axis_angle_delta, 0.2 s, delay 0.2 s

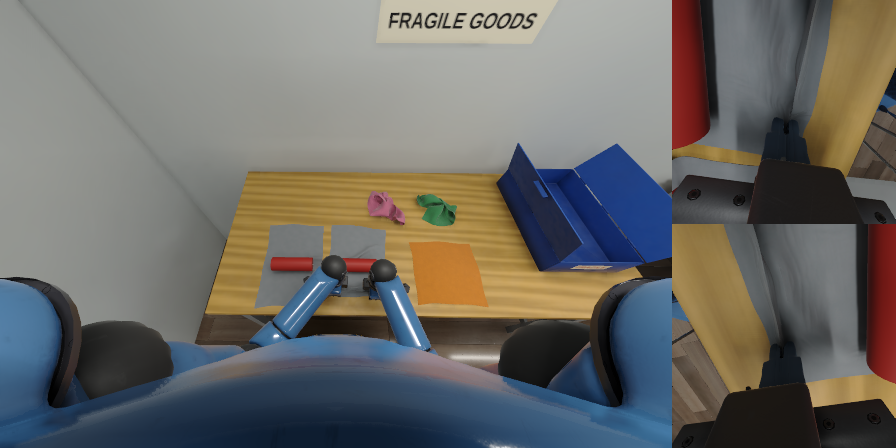R 328 -139 13, 0 0 -100, 100 -7 0, 2. L 340 4 13, 0 0 -100, -100 7 0, 3. Base. Head 0 58. Camera 98 0 866, 53 0 -85, 0 -100 0

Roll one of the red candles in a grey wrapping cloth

right position: 0.5 -0.1 1.3; rotation: 0.06 -0.03 -1.00 0.5; gripper: 0.0
left position: 0.4 0.0 1.1; rotation: 0.71 0.01 -0.71 0.7; gripper: 0.0
base: 0.0 0.0 0.0
